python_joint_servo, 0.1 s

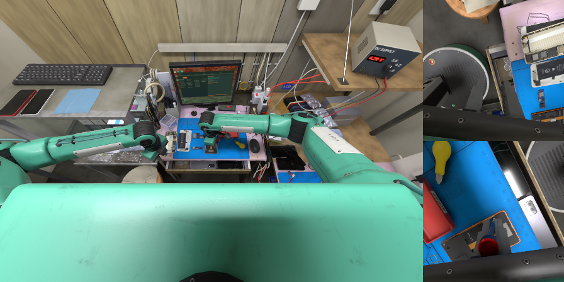R joints 59 15 -93 88 -120 92 7, 493 -25 65, -5 -21 -98, -95 32 -2, 6. L joints 51 57 -83 127 57 -82 -44, 394 239 134, 0 0 -100, 91 -42 0, 26. Torso joints 742. Base. Head 0 60. Camera 120 2 765, 50 0 -87, 0 -100 0
right.servo_j([1.035, 0.254, -1.629, 1.543, -2.092, 1.598, 0.116])
right.gripper.move(0.006)
left.servo_j([0.897, 0.996, -1.455, 2.209, 1.003, -1.430, -0.765])
left.gripper.move(0.026)
torso.move(0.742)
base.move(0.000, 0.000, 0.000)
head.move(-0.001, 1.049)

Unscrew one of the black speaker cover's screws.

right.servo_j([1.096, 0.253, -1.756, 1.605, -2.156, 1.527, -0.276])
right.gripper.move(0.000)
left.servo_j([0.898, 0.996, -1.454, 2.208, 1.006, -1.431, -0.766])
